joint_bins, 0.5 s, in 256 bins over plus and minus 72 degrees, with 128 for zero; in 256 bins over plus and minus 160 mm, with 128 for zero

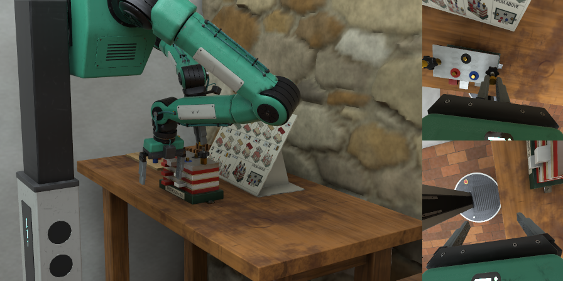R joints 48 32 -116 130 -153 72 22, 198 -66 946, -1 19 -98, 100 0 -1, 110. L joints 73 19 -113 118 53 -77 108, 389 21 1021, 16 0 -99, 0 -100 -1, 16. Torso joints 898. Base. Camera -639 -1700 1457, 51 83 -21, 85 -53 0

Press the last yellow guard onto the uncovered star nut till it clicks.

128 128 128 128 128 128 128 255 128 129 129 121 139 134 118 0 128 128 128 128
